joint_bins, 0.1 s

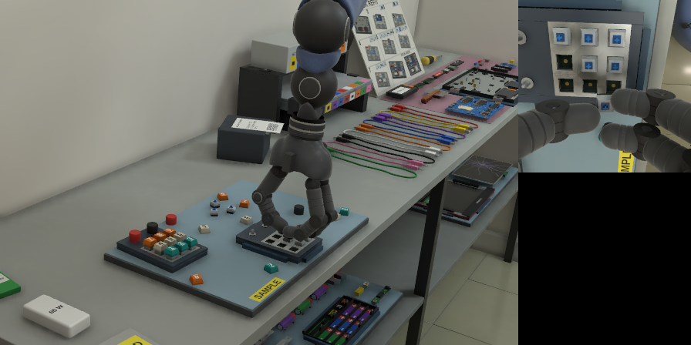R joints 101 9 -112 116 -62 -2 18, 570 136 61, 3 11 -99, -100 5 -2, 4, tips 0 -15 159, 15 14 161, -15 8 158. Torso joints 684. Base. Camera 38 1236 654, 44 -82 -37, -86 -50 7

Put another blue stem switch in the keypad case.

128 128 127 128 129 127 129 0 128 128 128 128 128 128 128 128 128 128 128 128 128
